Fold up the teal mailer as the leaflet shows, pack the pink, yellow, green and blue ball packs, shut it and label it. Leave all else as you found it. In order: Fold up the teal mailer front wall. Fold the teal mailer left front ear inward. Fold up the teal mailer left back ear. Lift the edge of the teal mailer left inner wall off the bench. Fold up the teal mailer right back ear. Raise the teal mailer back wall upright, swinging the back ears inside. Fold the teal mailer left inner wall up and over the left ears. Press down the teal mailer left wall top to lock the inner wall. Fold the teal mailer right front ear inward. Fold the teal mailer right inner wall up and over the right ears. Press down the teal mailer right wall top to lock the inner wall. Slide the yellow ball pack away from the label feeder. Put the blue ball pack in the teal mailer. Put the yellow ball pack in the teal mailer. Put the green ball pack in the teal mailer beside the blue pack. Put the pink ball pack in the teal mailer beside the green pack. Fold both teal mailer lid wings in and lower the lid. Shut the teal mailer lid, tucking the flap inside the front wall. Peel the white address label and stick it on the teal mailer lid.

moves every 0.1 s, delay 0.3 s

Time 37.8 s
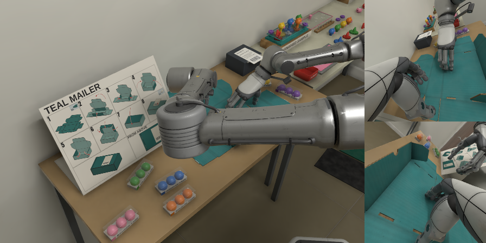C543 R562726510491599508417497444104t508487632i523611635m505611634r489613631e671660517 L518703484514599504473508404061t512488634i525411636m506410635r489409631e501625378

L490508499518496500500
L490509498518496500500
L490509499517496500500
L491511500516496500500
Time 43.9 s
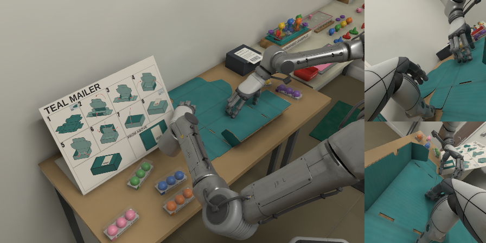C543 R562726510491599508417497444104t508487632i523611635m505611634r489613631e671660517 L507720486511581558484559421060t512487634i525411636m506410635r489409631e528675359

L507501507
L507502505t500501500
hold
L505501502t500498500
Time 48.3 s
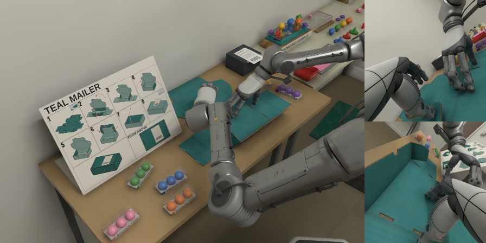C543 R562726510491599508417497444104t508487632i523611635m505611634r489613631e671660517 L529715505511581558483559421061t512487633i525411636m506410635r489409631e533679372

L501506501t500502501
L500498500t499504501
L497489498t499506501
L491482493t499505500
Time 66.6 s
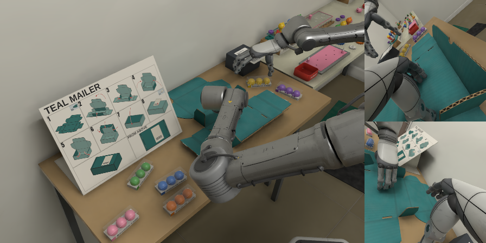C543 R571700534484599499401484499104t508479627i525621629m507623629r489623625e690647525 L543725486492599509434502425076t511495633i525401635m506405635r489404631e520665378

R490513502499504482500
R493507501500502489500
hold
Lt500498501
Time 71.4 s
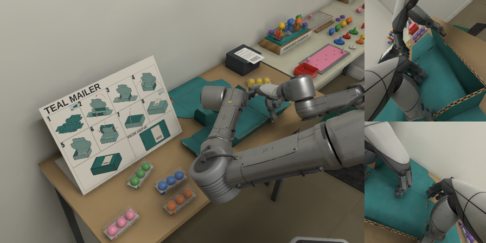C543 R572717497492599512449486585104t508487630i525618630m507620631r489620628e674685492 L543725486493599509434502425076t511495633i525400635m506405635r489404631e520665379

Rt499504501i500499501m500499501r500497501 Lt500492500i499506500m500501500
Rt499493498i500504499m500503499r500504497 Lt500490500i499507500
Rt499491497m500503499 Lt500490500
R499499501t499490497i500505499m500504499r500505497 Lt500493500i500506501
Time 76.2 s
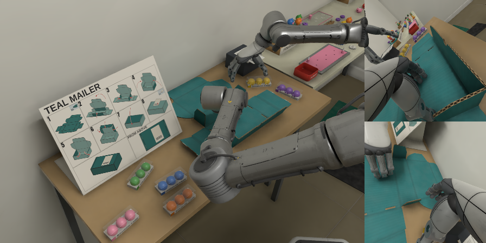C543 R568706535520598498403520509104t508486631i525617632m507618633r489618629e669651523 L543725486492599509434502425075t511494634i525400635m506407635r489404631e520664378

R500530498 Lt500496501
R503519496 Lt500497501i500503501
R506506493
R509501492
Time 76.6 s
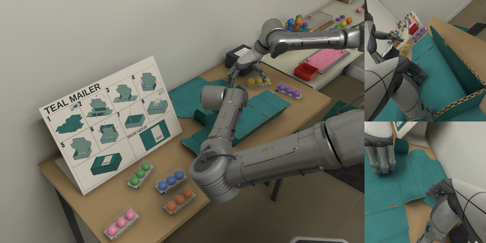C543 R568714535520598498403520509104t508486631i525617632m507618633r489618629e668654520 L543725486492599509434502425076t511495633i525401635m506406635r489404631e520665378

R509500491 Lt500494500i500504501
R506497493m501498500 Lt500491500i500506501m500501500
R504495494500501499500m503495500 Lt501491500
R504493492m503493501 Lt500492501
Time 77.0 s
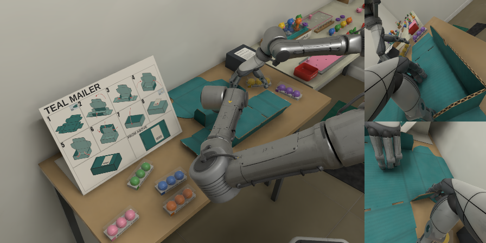C543 R571719532520598498402520510104t508486631i525617632m505621633r489618629e672658519 L543725486492599509434502425076t511495634i525401635m506405635r489404631e520665378

R505491491499501500500m504492501 Lt500494501i499505501
R507490489499502503500m504491502 Lt500495500m500499500
R509490487500502504500m505490502 Lt500496500i499504500
R510491485500502505500i500499501m505489502 Lt500493500i499505500m501500500
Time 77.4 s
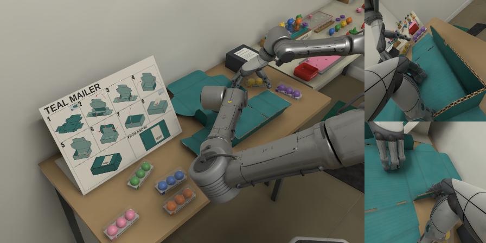C543 R573717530520598499403520512104t508486630i525618632m503622631r489618629e674658519 L543725486493599509434502425075t511495633i525400635m506406635r489404631e520665378

R511492483500502505500m506488502 Lt500494501m500501500
R511494482500502503500m506487502 Lt500495501i499504501m499500500
R511496481499503501500m507486502e512504497 Lt500496501m500499500
R511500478499507499500i500499500m507485503e509507495 Li499503501m500499500
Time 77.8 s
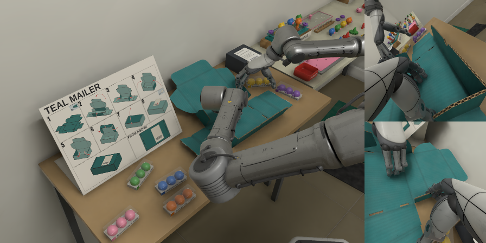C543 R576712526513599498402513517104t508486630i525618632m502622631r489618629e681660518 L543725486493599509434502425076t511495633i526401635m507405635r489404631e520664378

R512504475499511498500m507486503
R512508473498513498500m505486503 Lt500493500i499505500m500501500
R511511474498513497500m503488503 Lt500491500i499506501
R505509481499512497500i500501499 Lt500490500
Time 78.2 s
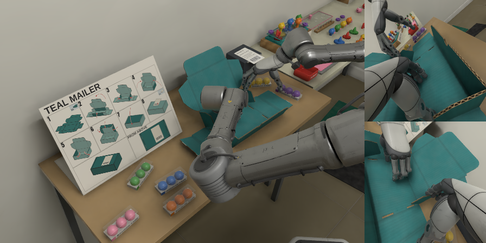C543 R580709518508600499404508525104t508486631i525617633m506620631r489618629e688663516 L543725486493599509434502425076t511495634i526401635m506405635r489404631e520664378

R499506488499511498500m501496502 Lt500493501i499506501
R497505491498510497500m501498501 Lt500494500i499505500
R497506492498510497500m501500501 Lt500496500i499504500m500499500
R497507493500510499500m500500501
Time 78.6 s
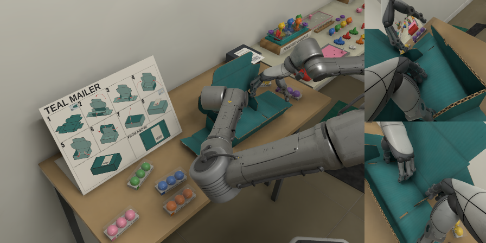C543 R584710508507600497411508544104t508486631i525616633m510610633r489618629e690671509 L543725486493599509434502425075t511494634i526400635m506406635r489404631e520664379

R498508493501509500500m500501501 Lt500496501
R498509493501509501500m499501501 Lt500497501i499503501
R497510493501509502500m498502501
R496512493504509504500m498502501
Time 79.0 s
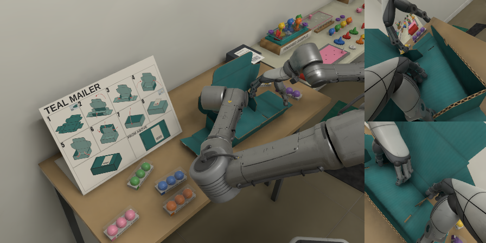C543 R582710505505600496419506558104t508486631i525617632m511612633r489618629e686676504 L543725486493599509434502425076t511495633i526401635m506405635r489404631e520664379

R495514493507509506500m496501501r500499501 Lt500496500i499503501
R494514494507508506500t500501501i500501500 Lt500494500i499505501
R491512495504507504500t500508502i499498501m498500500r500495502 Lt500494500m500501500
R489510496501507501500t500509502i499496501r500495502 Li499505500
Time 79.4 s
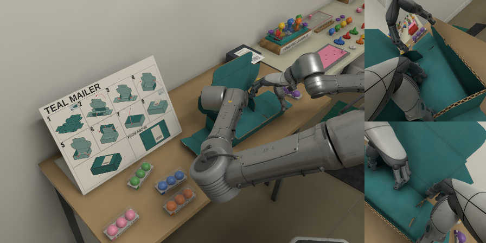C543 R581712502497600502427497569104t508486631i525617632m510614633r489618629e686682498 L543725486493599509434502425076t511495634i526401635m506405635r489404631e520664379

R489508498499507498500t500510502i500495501m499498501 Lt500496500i499504500m500500501
R489506499498507497500t499507502i500497501m499497502e480502495 Lm500499500
R488505499498507498500t499507501i500498501m499496502r500499500e480501496 Lt500497501i499504501
R488505500497507498500t499507501i500498501e480502494
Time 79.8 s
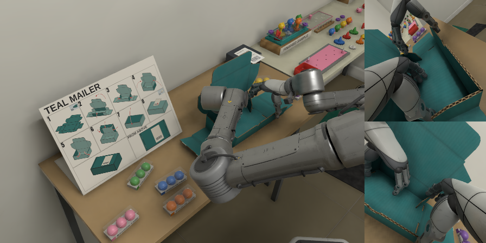C543 R576714499489599513437483576104t509491632i524614633m508616632r489613631e682688489 L543725486493599509434502425075t511494633i526400635m506406635r489404631e520664379

R489505500497506498500t499507501i500498501m499495502 Lt500498501i499503501
R493505500498504498500t500516503i500489504m499486503r500497500
R496505501t500518503r500494500 Lt500496500i499504500
Rt500518503r500492500 Lt500493501i499505501m500501500
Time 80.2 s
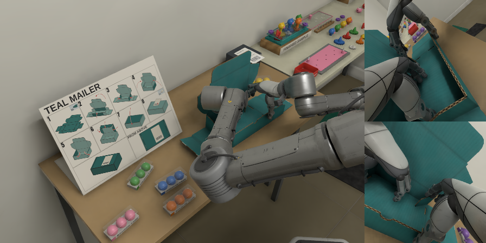C543 R572714499490599514444483581102t510496633i525611634m507616632r489612631e676688487 L543725486493599509434502425076t511495634i526401635m506405635r489404631e520664379

Rt500512502i500499500m501490502
Rt500509501i500503499m501492502 Lt500494501
Rt500506501i500505499m501494502 Lt500493500
Rt500505501i500505499m501495502 Lt501488500i499508501m500502500
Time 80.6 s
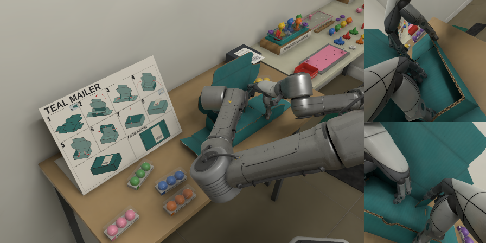C543 R571714498491599514447483583095t509495634i525601638m505612633r489606631e673689486 L543725486492599509433502425076t511495634i526401635m506405635r489404631e520664379

Rt500504501 Lt501483499i499511500m500503499
Rt500504501i500502499 Lt501485500i499510501m500502500
Rt500503501m500495502 Lt500489500i499509500
Ri500502500 Lt500492500i499507500m500499500
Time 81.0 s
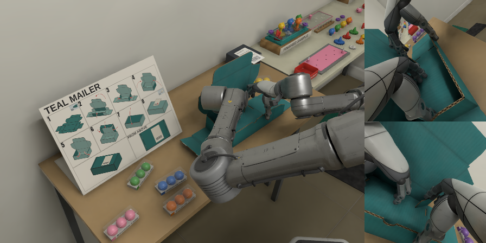C543 R570714498491599514447483583099t509493634i525606637m506611634r489603631e673689486 L543725486493599509434502425075t511494634i526400635m506406635r489404631e520664379

Lt500494500m500498500
Lt500496500i499505501
Rt500503501 L500503497m500498500
L500487497499500500500t501493500m500502500r500506500
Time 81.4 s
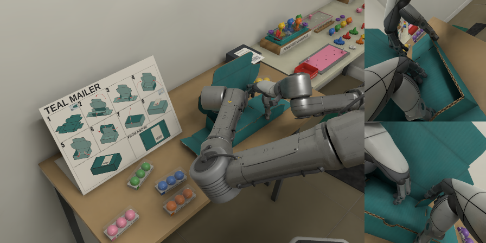C543 R570714498491599514447483583102t509492633i525608636m506612634r489603631e673689486 L543725486492599509434502425074t511494634i526400635m506408635r489404631e520664379

L501471498500501500500t501484500i499511501m500506500
Rm500496502 L501461497501502499500t502472497i499516500m500510499
L498462492502502497500t500502500i500499499m500500501r500501500
L492464488504503496500i500497500m500498501
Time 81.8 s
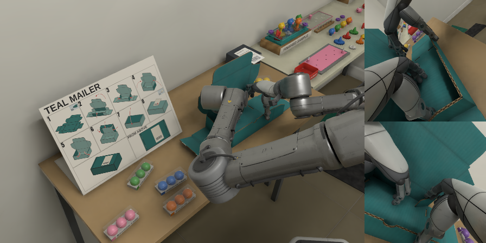C543 R570714499491599515447483583104t509490633i525609636m507612634r489603631e672689486 L542722485492599508433501425067t512489634i525404636m506407635r489407631e518662378

L487468485506503494500t498510501i500501500m500501500r500504500
L489478488505503495500t499504500i500503500m500502499r500502500
Lt500503500i500501500m500499500r500499500
L500499500i500498500
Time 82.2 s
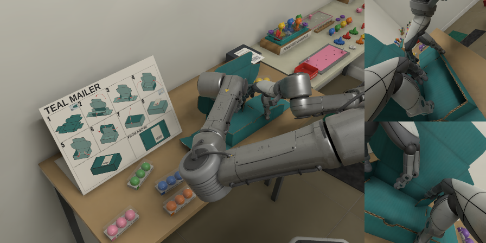C543 R570714499491599514447483583103t509491633i525609636m507612634r489603631e673689486 L541707482496599512431506428057t513482634i525409635m506410636r489410631e514657373

hold
R501500500500500500500
L501500500
hold
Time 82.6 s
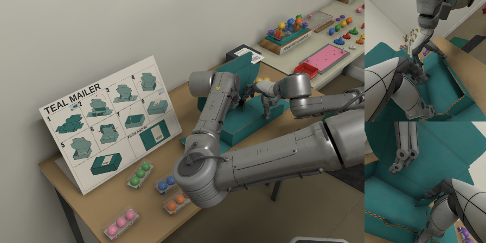C543 R570714499491599514447483583103t509491633i525609636m507613634r489603631e673689486 L538701479501599517430513430060t512487634i525411636m506411635r489410631e511654368

Rt500502500
R501499500
R501499500t500497499i500502499m500504499r500509500
Rt499494498i500505498m500506499r500510500
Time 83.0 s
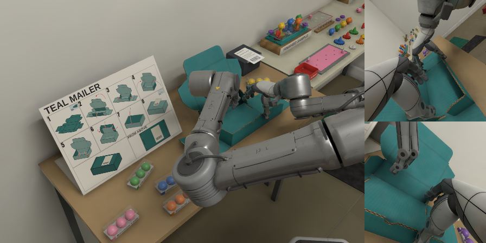C543 R570714499491598515447483583098t509494634i525609636m507608636r489603631e673689486 L538702479501599517430512430061t512488634i524411636m506410636r489410631e511654368

Rr500509499
hold
Rt500499500 L497498495501501498500
R502502500498500499500 L483494481504503492500
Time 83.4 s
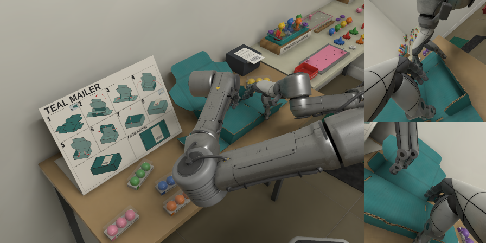C543 R570714499491599514447483583103t509492633i525611635m507611635r489611631e673689486 L538701479501599517430512430061t512488634i524411636m506410636r489410631e511653368

R502504499497500499500 L471492470506504487500
R501503499498500499500 L468495469507504486500
L469500471506504486500
L471501473505503487500
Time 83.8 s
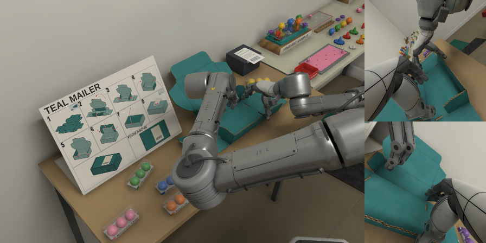C543 R570715499492599512447485584104t509488632i525614634m507613635r489614631e673689486 L533700474509598520429520433061t512488634i524411636m506410636r489410631e510651360

L473504476506503488500
L477515479507503489500
L481525481507503491500
L482529483506503492500
